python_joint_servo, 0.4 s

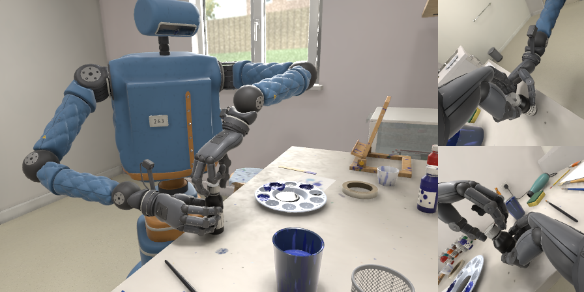R joints 48 34 -67 94 -144 5 -85, 569 8 63, 0 97 -23, 100 0 0, 35, tips 16 18 124, 26 70 125, 6 71 125, -15 69 121. L joints 100 27 -98 90 97 -46 -10, 567 15 123, 0 0 -100, -34 94 0, 41, tips 17 -18 124, 26 -76 125, 6 -75 124, -13 -40 66. Torso joints 263. Camera 1199 -170 404, -92 30 -27, 32 95 -4
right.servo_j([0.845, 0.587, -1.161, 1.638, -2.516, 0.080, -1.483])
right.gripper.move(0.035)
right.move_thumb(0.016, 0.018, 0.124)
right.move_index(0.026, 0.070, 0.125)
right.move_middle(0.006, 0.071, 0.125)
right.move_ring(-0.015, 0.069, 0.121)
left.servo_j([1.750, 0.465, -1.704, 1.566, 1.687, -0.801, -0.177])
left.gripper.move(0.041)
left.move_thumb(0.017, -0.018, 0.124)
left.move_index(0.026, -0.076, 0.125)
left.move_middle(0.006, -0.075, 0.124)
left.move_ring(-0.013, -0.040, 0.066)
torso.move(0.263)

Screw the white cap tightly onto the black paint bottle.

right.servo_j([0.844, 0.585, -1.164, 1.629, -2.517, 0.074, -1.484])
right.gripper.move(0.021)
right.move_thumb(0.018, 0.048, 0.116)
right.move_index(0.024, 0.051, 0.120)
right.move_middle(0.006, 0.061, 0.122)
right.move_ring(-0.015, 0.066, 0.120)
left.servo_j([1.872, 0.444, -1.862, 1.740, 1.214, -0.798, 0.759])
left.move_thumb(0.017, -0.018, 0.123)
torso.move(0.265)
